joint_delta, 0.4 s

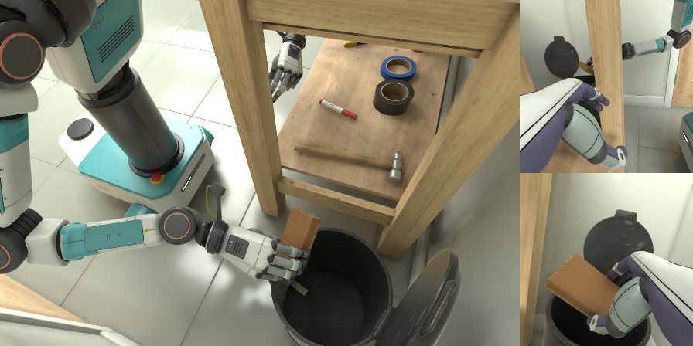R joints 10 41 -19 118 -34 -27 97, 580 -209 418, 59 36 -72, 81 -29 52, 56, tips 15 11 123, 21 82 123, 5 82 123, -13 82 120, -28 77 107. L joints 2 55 -5 110 119 -65 -58, 361 206 411, -37 -55 -75, -53 79 -32, 70, tips 15 -5 122, 24 -90 122, 6 -90 123, -9 -31 78, -18 -32 70. Torso joints 22. Camera 674 -381 1018, -32 44 -84, 91 40 -13

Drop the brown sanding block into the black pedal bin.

R710503357347627411342485t501534490i499478498m500488498r500495500l500500500 L644501436408435400398501t500501500i499500500m500500500r500501499l500500500
